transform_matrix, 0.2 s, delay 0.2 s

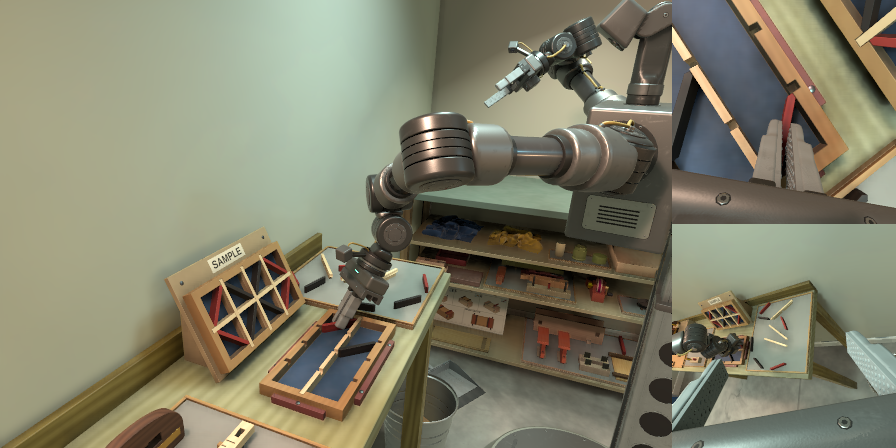R 390 -110 452, 56 60 -58, 42 -80 -42, 110. L 470 516 26, 29 40 -87, 81 -58 0, 6. Camera 32 1214 509, 52 -79 -32, -83 -55 2
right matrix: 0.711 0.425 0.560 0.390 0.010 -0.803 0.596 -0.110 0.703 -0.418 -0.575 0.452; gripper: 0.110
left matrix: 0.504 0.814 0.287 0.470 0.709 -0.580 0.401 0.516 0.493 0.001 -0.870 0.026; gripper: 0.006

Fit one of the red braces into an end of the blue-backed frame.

right matrix: 0.713 0.423 0.560 0.392 0.010 -0.804 0.595 -0.109 0.702 -0.418 -0.577 0.452
left matrix: 0.506 0.814 0.284 0.470 0.712 -0.581 0.396 0.516 0.487 0.002 -0.873 0.024; gripper: 0.022
